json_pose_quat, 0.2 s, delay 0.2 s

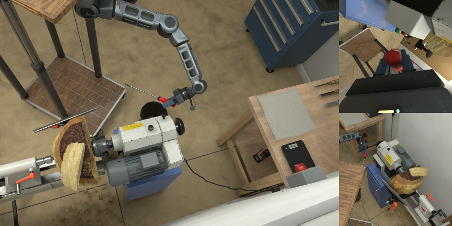R 848 -114 1033, -56 -52 -65, 6 -80 60, 32. Camera 978 -786 2394, -6 42 -91, 88 45 15
{"arm": {"position": [0.848, -0.114, 1.033], "rotation": [0.308, 0.905, -0.067, -0.286], "gripper": 0.032}}

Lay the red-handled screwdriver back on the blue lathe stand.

{"arm": {"position": [0.850, -0.082, 0.915], "rotation": [0.170, 0.918, 0.221, -0.282], "gripper": 0.000}}
